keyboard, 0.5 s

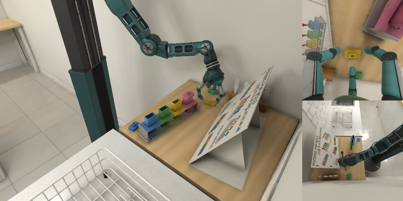R 270 588 826, 0 100 0, -51 0 86, 69, tips 0 -43 152, 37 22 152, -37 21 152. Base. Camera 1549, -3 59 81, 100 5 0

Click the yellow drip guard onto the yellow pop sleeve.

> f29 w1
